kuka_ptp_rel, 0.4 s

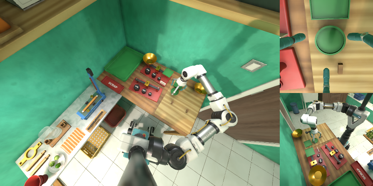R joints 99 48 -86 86 -89 96 -2, 590 -226 85, 0 0 -100, -77 -64 0, 102, tips 0 -57 200, 50 29 199, -50 29 199. Torso joints 275. Camera 121 6 935, 37 11 -92, 26 -96 -1

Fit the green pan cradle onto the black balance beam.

PTP_REL {A1 -0.46, A2 0.44, A3 -0.16, A4 0.41, A5 -0.59, A6 -0.52, A7 -0.42}
GRIP(102.9)
